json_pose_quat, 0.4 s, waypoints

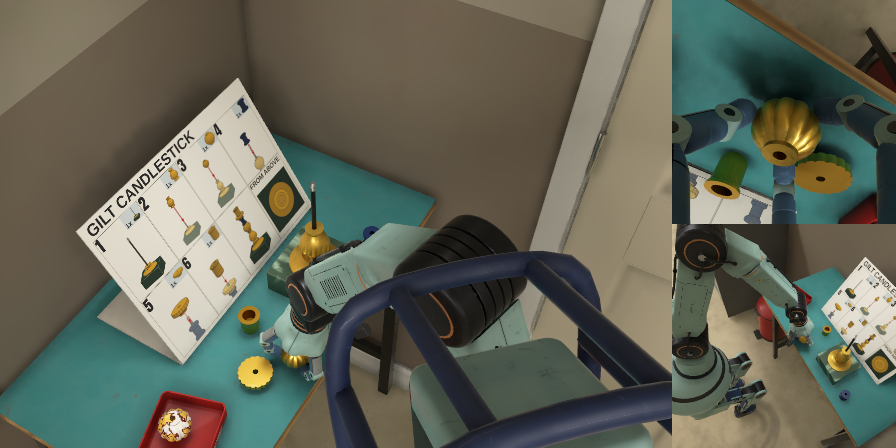R 373 -132 29, 24 -7 -97, 6 100 -6, 47, tips 0 -31 146, 28 16 146, -27 16 146. Base. Camera 1 430 1144, 30 -57 -76, -89 -47 0
{"arm": {"position": [0.373, -0.132, 0.029], "rotation": [0.121, 0.024, 0.992, -0.035], "gripper": 0.047, "thumb": [0.000, -0.031, 0.146], "index": [0.028, 0.016, 0.146], "middle": [-0.027, 0.016, 0.146]}, "base": [0.000, 0.000, 0.000]}

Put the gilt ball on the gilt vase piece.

{"arm": {"position": [0.370, -0.131, 0.041], "rotation": [0.121, 0.027, 0.992, -0.034], "gripper": 0.032, "thumb": [0.000, -0.019, 0.142], "index": [0.014, 0.008, 0.141], "middle": [-0.013, 0.007, 0.141]}}
